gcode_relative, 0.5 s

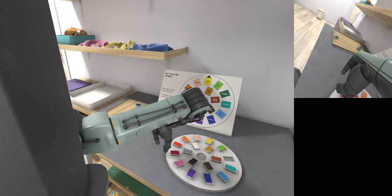R 266 -272 67, -1 -1 -100, 92 39 -2, 19, tips 19 29 148, 20 83 150, 8 52 88, -13 48 79. Base. Camera -204 -163 484, 91 -10 -40, -11 -99 0

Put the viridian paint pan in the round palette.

G91 G1 X85.8 Y98.1 Z1.4 A0.2 B-0.1 C13.6 S18.7
